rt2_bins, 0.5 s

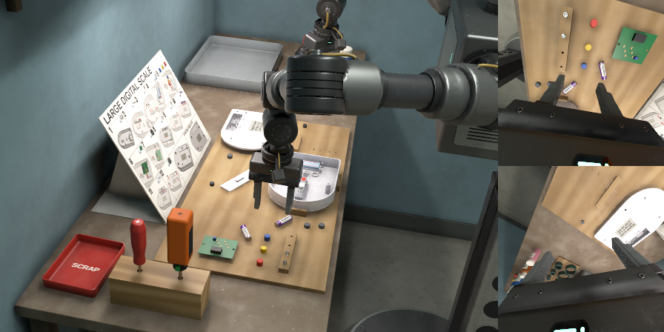R 450 -291 199, 11 -9 -99, 64 77 0, 110. L 467 267 104, 0 0 -100, 100 -2 0, 60. Base. Camera 311 1420 936, 16 -83 -53, -98 -21 5

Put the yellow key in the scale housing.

0 128 128 128 128 128 128 0 131 147 124 128 128 128 116 128 128 128
